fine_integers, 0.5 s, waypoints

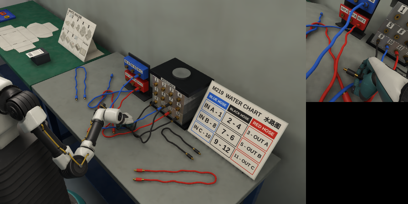R 444 -349 850, 5 22 -97, 98 -22 0, 5, tips 17 32 103, 18 60 108, 6 43 74, -11 41 66, -21 39 59. Base. Camera -530 -1052 2010, 68 36 -64, 47 -88 1
44425,-34872,85045,-23322,-18653,-2622,462,1740,3207,10343,1812,6036,10839,615,4302,7432,-1058,4058,6600,-2143,3880,5926,0,0,0

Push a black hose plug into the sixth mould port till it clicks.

44331,-34695,84845,-23307,-18556,-2599,13,1738,3713,10599,1814,6036,10840,599,4337,7421,-957,4056,6599,-2113,3879,5923,-23,-36,-3
